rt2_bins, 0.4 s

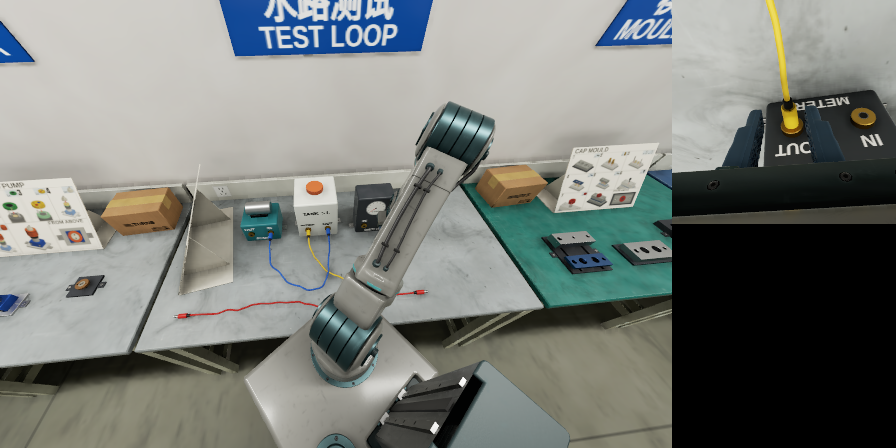R 274 -448 90, 25 -21 -94, 64 77 0, 36. Base. Head -42 50. Camera -20 99 805, 48 -43 -76, -67 -74 0

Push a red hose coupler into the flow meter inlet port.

0 91 141 131 127 129 73 171 128 128 128 128 128
